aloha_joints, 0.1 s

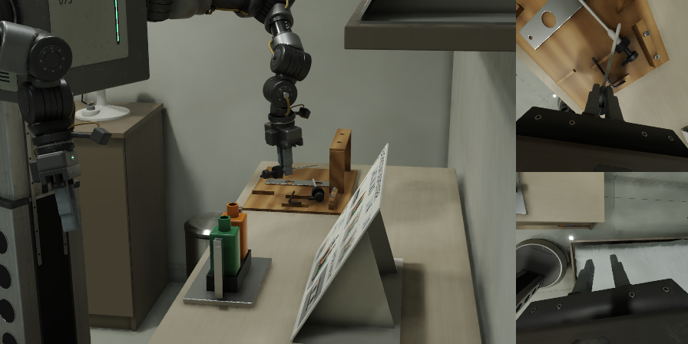R joints 103 55 -116 129 -72 -21 -58, 453 -360 243, 28 -7 -96, 61 -76 23, 30. L joints 72 80 -112 120 -56 -26 13, 294 494 97, 4 7 -100, 93 -38 1, 11. Torso joints 865. Camera 1508 -1240 733, -58 76 -29, 80 60 -1
[1.256, 1.392, -1.955, 2.103, -0.985, -0.462, 0.222, 0.10, 1.790, 0.955, -2.029, 2.254, -1.255, -0.363, -1.007, 0.27, 0.865]

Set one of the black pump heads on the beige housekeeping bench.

[1.309, 1.202, -1.955, 2.090, -1.084, -0.455, 0.500, 0.00, 1.791, 0.957, -2.029, 2.256, -1.255, -0.363, -1.008, 0.27, 0.865]
